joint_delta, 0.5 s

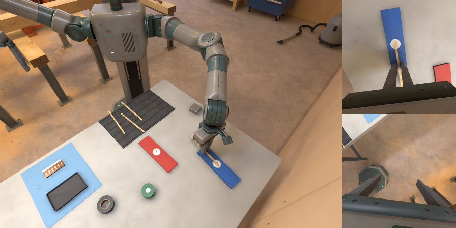R joints -4 119 22 113 -56 93 -149, 420 -458 1088, 0 0 -100, 0 -100 0, 128. L joints 104 32 -119 50 -67 82 47, 778 388 877, 0 0 -100, 55 -84 0, 15. Torso joints 580. Base. Camera 1165 210 1608, -63 5 -77, 8 100 0

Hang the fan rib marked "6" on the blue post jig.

L551523499615496505589500 B500500500
